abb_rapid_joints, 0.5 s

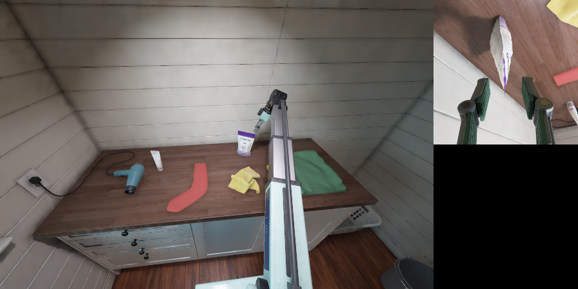R joints 19 107 172 190 21 -104 -74, 829 -180 246, 15 32 -93, -87 49 3, 40. Torso joints 640. Base. Head -6 37. Camera 41 161 734, 79 -8 -60, -10 -99 0
MoveAbsJ [18.8,106.9,172.4,190.1,21.3,-103.7,-73.6], vmax, fine, tool0;
g_MoveTo 40.0;
Set_torso [639.8];
Set_base [0.0,0.0,0.0];
Set_head [-5.8,37.1];

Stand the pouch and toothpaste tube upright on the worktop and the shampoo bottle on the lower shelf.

MoveAbsJ [19.3,107.5,171.5,189.2,21.3,-104.2,-73.0], vmax, fine, tool0;
g_MoveTo 40.5;
Set_head [-6.0,37.1];
